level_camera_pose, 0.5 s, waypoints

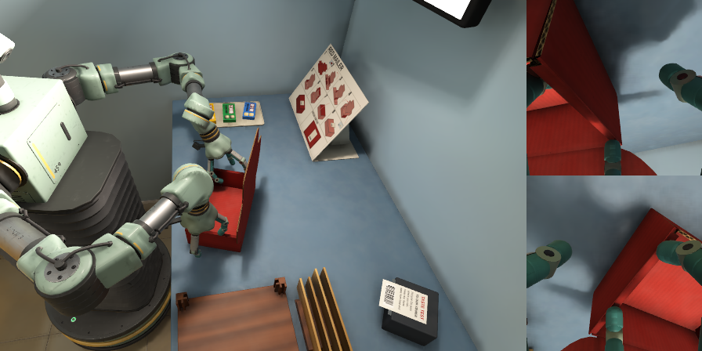R -124 777 472, 1 100 5, 15 -5 99, 82, tips 0 -49 147, 42 25 147, -42 25 147. L -63 805 751, 41 90 -11, -7 15 99, 93, tips 0 51 147, 43 -25 146, -53 -32 146. Base. Camera 870, 4 74 67, 100 -5 0
R469694368501600505515495599082t500500500i500500500m500500500 L484701438541590489493515599093t500500500i500500500m500500500 B500500500

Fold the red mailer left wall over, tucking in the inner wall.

R469698367500600502515498599082t500501500i502499501m502500501 L485703437546588491493513599061m542525492
